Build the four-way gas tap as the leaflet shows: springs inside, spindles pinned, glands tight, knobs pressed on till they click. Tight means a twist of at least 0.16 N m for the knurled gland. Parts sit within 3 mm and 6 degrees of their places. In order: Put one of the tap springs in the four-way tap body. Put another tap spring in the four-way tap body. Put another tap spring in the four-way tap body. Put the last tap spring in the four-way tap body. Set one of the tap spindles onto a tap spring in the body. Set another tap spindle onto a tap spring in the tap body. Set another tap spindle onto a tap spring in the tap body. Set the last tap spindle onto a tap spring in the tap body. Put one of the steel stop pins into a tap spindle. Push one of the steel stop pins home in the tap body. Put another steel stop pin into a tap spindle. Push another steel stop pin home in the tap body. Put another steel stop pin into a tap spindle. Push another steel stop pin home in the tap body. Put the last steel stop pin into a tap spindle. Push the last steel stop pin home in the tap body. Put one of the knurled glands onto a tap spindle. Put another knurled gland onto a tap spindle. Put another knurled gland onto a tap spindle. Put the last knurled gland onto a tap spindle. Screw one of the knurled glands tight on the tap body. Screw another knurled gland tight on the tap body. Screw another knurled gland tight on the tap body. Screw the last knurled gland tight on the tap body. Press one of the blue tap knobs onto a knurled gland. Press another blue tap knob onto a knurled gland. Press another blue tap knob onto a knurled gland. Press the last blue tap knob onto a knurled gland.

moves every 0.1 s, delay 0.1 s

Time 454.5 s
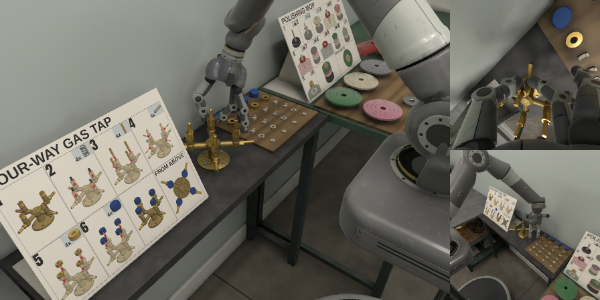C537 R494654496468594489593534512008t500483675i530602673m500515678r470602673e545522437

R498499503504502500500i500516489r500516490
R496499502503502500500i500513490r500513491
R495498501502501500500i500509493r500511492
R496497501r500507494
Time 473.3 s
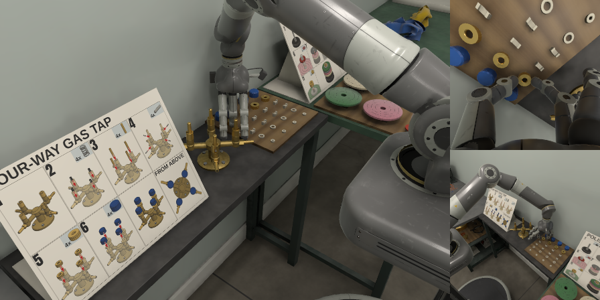C537 R509670517499600496504496400024t500475676i530611667m500522678r470611667e523547438

R500501498
R500501497
R501500496
R501500495
R501500495
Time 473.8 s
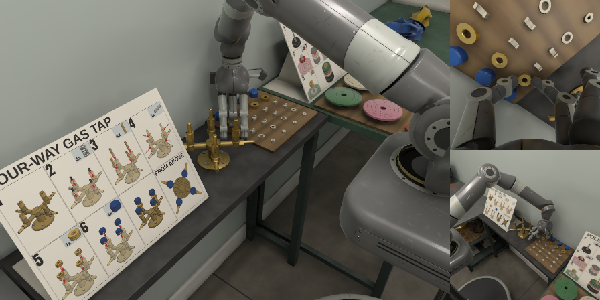C537 R509670516499600496504496400024t500475676i530611667m500522678r470611667e523547437

R501500495
R501500496
R501500497
R501500497
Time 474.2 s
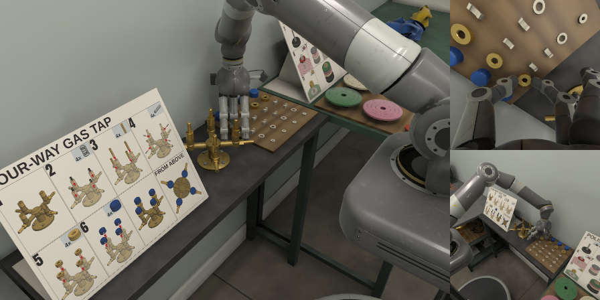C537 R509670514499600496504496400023t500475675i530611667m500522678r470611667e523545436

Rm500497499
R500501499t500501500m500499500
Rt500499500m500501500
Rt500498500m500502500
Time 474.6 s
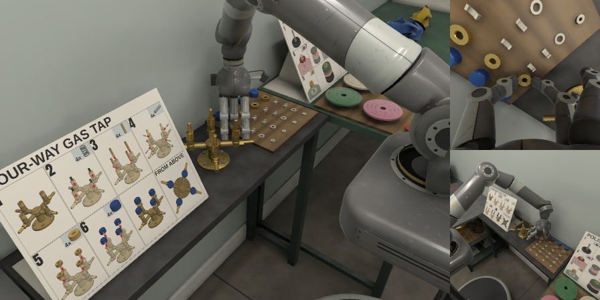C537 R509670513499600496504496400025t500474676i530611667m500523678r470611667e523545435

Rt500496500m500504500
Rt500496500m500504500
hold
Ri500501499m500502500r500501499
hold
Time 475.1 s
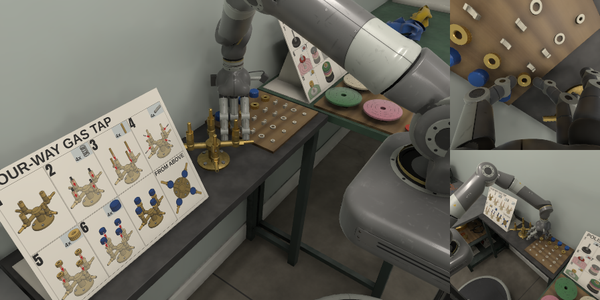C537 R509670513500600496504496400033t500470676i530612666m500527678r470612666e523545435

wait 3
Ri500505497r500505497
Ri500508495m500501500r500508495
Ri500510493r500508494
R500498500t500499500i500507494r500507494
R500496500i500505496m500501500r500505496
R501492500t500498500m500502500r500504497
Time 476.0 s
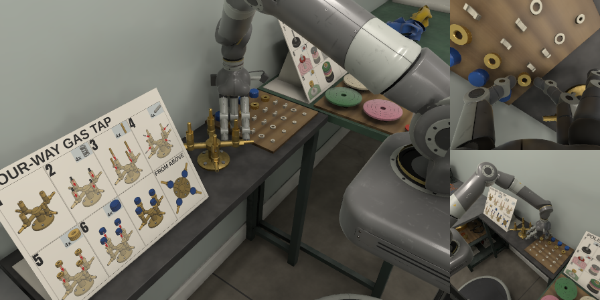C537 R509670513499600496504496400035t500470676i530622659m500528678r470621660e523545435

R501489500
R500487500t500498500m500502500
R500488499
R500490499501500500500r500501499
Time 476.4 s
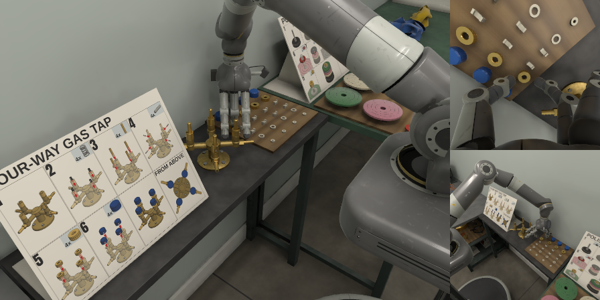C537 R509665513499600496504496400038t500468676i530624657m500530678r470624658e524542434

R500493500i500500499
R500496500
R500498501i500501499
Ri500505496r500502498
